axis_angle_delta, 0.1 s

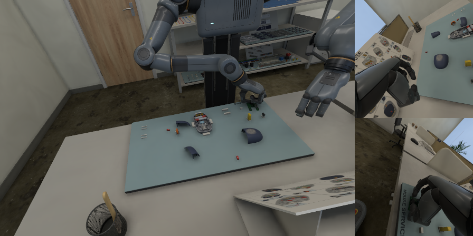R 337 75 770, 0 5 -100, 22 97 5, 9, tips 17 28 108, 26 64 109, 6 44 75, -13 40 66. L 559 159 876, 0 0 -100, -70 71 0, 4, tips 18 -32 108, 25 -61 109, 6 -43 74, -13 -40 67. Base. Camera 992 -180 1259, -77 -11 -63, -3 99 -14

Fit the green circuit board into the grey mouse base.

right position: 0.0 0.0 0.0; gripper: 0.5; thumb: 0.0 0.4 0.0; index: 0.0 -0.5 0.0; middle: 0.0 0.0 0.0; ring: 0.0 0.0 0.0
left position: 0.0 0.0 0.0; gripper: 0.4; thumb: 0.0 0.0 0.0; index: 0.0 0.0 0.0; middle: 0.0 0.0 0.0; ring: 0.0 -0.1 0.0
